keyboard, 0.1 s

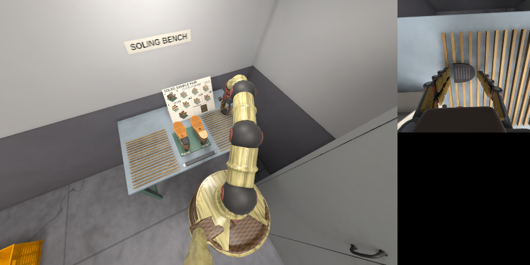R 242 925 812, 0 100 -1, 41 0 -91, 72. Base. Camera 957, 0 85 53, 100 0 0

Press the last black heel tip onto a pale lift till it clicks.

> f3
